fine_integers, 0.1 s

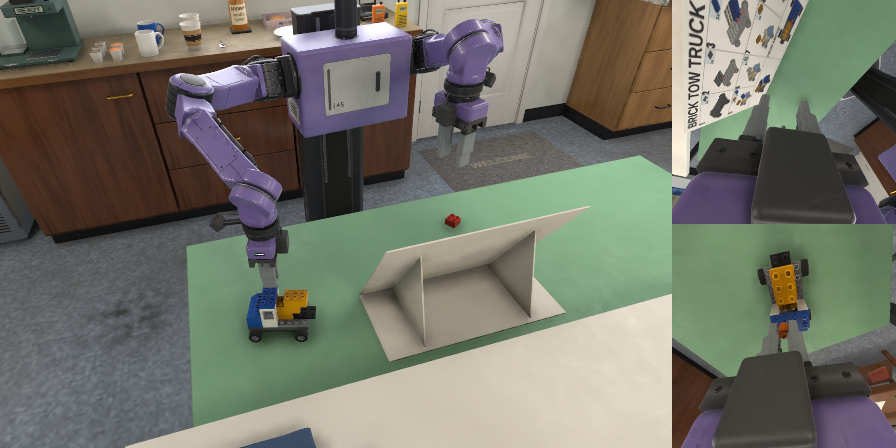R 587 -394 139, 0 0 -100, 93 -38 0, 14. L 591 9 332, 0 0 -100, -98 -20 0, 41. Base. Camera 1256 -486 787, -74 27 -62, 36 93 -3
58699,-39372,13949,-26034,-17507,29,1449,59088,928,33192,24363,-19821,81,4056,0,0,0

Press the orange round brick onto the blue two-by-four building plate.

58721,-39484,13025,-26065,-17519,15,613,59070,938,33198,24356,-19816,78,4056,-22,0,-1
